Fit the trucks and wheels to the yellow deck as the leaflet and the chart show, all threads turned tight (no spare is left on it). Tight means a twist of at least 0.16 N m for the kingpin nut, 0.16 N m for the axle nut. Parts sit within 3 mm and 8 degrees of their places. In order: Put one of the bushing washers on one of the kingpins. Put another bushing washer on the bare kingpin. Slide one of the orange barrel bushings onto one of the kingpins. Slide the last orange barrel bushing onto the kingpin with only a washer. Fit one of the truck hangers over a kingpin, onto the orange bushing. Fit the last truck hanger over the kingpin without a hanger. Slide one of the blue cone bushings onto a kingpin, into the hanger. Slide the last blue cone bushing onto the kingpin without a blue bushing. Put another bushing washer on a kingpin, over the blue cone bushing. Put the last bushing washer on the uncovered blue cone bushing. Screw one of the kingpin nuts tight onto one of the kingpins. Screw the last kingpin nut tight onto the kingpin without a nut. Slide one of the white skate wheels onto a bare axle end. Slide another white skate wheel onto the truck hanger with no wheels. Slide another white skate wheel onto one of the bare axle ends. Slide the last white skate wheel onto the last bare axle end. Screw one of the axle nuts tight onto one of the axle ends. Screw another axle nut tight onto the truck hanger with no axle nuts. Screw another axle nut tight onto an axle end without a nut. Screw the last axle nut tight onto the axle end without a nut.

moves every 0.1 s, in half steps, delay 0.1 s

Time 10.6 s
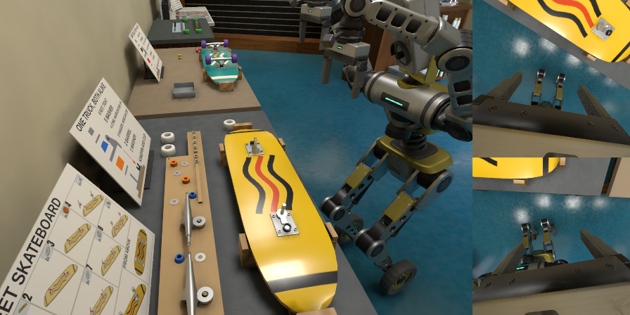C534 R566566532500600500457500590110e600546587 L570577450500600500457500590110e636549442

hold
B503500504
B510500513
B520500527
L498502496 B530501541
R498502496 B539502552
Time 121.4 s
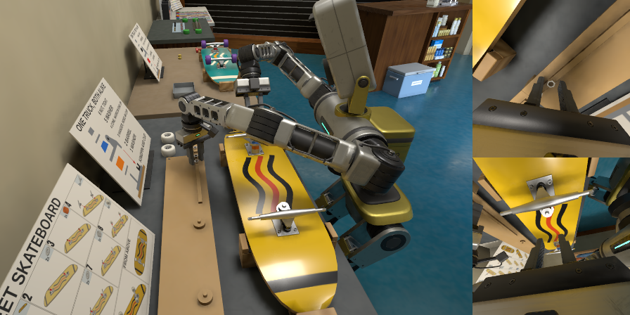C534 R514610473510579439599500517029e541583568 L463647465500600500426500432029e516588417

L500500500500500500471
hold
hold
hold
L500494500
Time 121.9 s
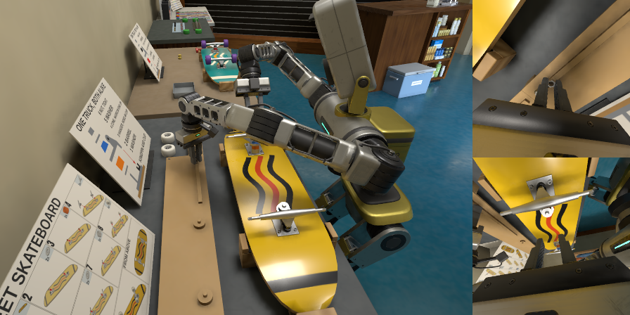C534 R514610473510579439599500517029e541583568 L463647465500600500426500432013e516588417

L500482500
L508472491
L524466473502502501500
L540468450506504502500e511432410
L556470429507506500500
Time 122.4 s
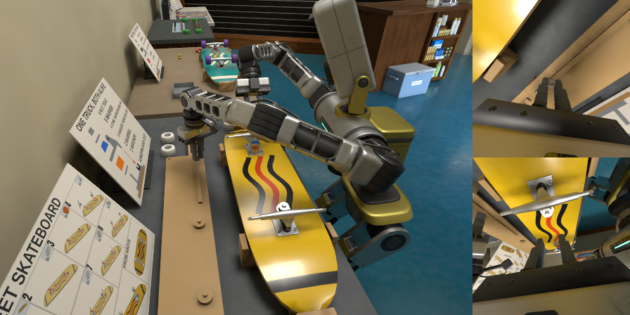C534 R514610473510579439599500517029e541583568 L465642462500600500426500433013e517583412

L569476419507506500500
L574478415507508500500
L574478410507508500500
L574478410507508500500
L574478410509506501500
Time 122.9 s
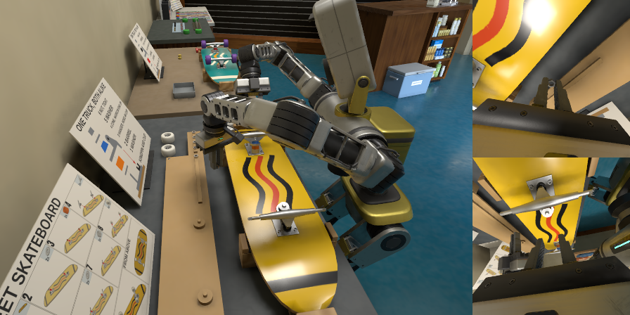C534 R514610473510579439599500517029e541583568 L484635439498600508421503438013e526568380

L574478410507506500500e572490389
L575478409507508500500e580500395
L575478409507508500500e586516397
L574480408507508500500e591532400
L574478408507508500500e595544408
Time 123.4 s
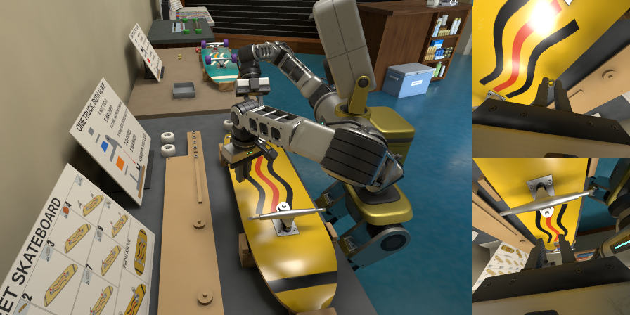C534 R514610473510579439599500517029e541583568 L502630418496599516418506443013e546567351

L574478410507506500500
L574480410507506500500
L569482414506508502500e586594435
L562488424504508501500
L549494439503504499500
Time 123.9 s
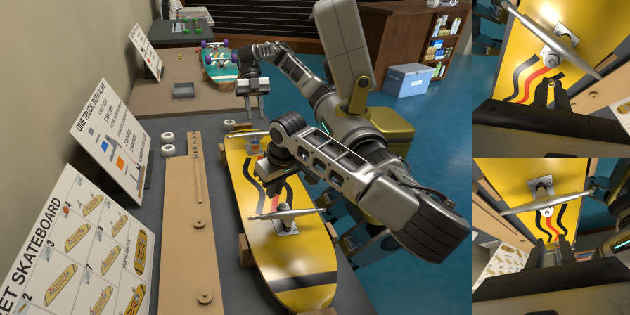C534 R514610473510579439599500517029e541583568 L523624392495597524414508450013e571585329

L534500458503502499500
L518502474501502498500
L508502488
hold
hold
